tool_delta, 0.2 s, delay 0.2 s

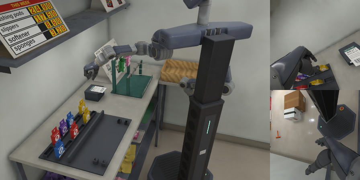R 538 965 1427, 87 43 25, -20 76 -62, 96, tips 15 -12 123, 21 106 124, 4 106 125, -13 107 122, -28 104 102. L -279 678 1293, -11 99 3, 98 11 -19, 6, tips 15 -32 125, 15 -62 125, 7 -44 74, -10 -40 66, -21 -39 59. Base. Camera 944, 1 51 86, 100 -1 0

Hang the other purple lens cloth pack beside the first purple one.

R500500500 L411477539500500500499t500500500i500500500m500500500r500500500l500500500
